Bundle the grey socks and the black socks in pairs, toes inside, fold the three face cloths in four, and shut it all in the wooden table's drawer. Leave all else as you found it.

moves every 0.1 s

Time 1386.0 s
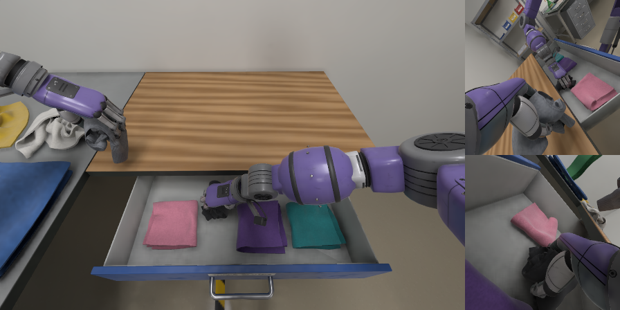C550 R490636316497598520400496503055t515511626i521582627m504581627r487579624e578553293 L425573334500598519400500501027t516474624i521432625m504432625r487436622e382534259 E500550

Ri500520497m500518498r500515499
Ri500513497r500509498
R499500500i500508498m500505499
Rr500504499
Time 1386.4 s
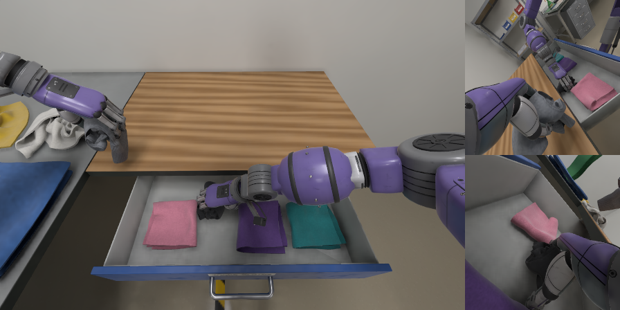C550 R489637316497598520400497503090t515495624i521603624m504598625r487597622e578554293 L425573334500598519400500501027t516474624i521432625m504432625r487436622e382534259 E500550

Ri500501500
R499500500i500499500
Ri500497501
R499499500i500497501
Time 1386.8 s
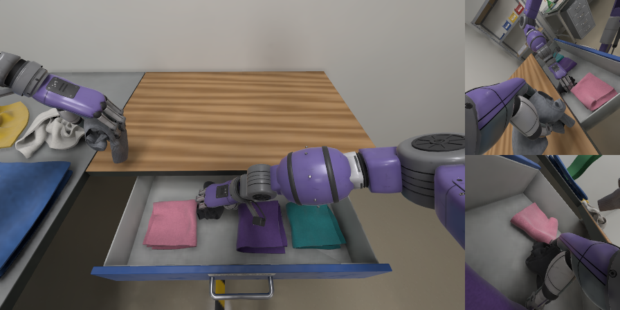C550 R489637316497598520400497503090t515495624i521602624m504598625r487598622e578554293 L425573334500598519400500501027t516474624i521432625m504432625r487436622e382534259 E500550

Ri500496501
R499499500
R499499500
hold
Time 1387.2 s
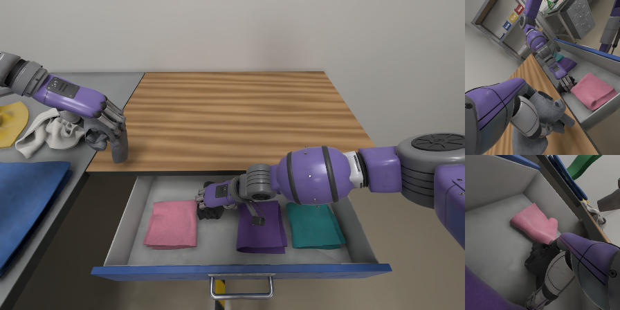C550 R489636316497598520400497503088t515495624i521599625m504598625r487598622e578554293 L425573334500598519400500501027t516474624i521432625m504432625r487436622e382534259 E500550

R499499500
R499499500
hold
R499499500
hold
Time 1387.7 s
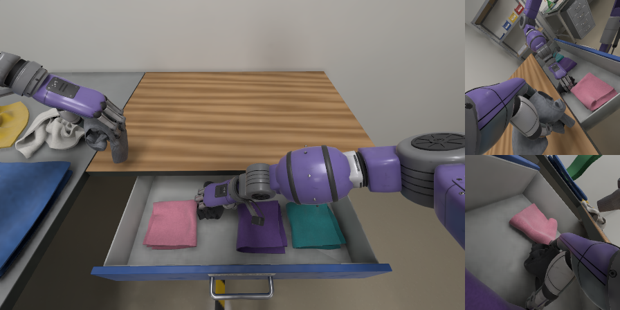C550 R488636316497598520400497503088t515495624i521599625m504598625r487598622e577553294 L425573334500598519400500501027t516474624i521432625m504432625r487436622e382534259 E500550

R499499500
R500499500
hold
hold
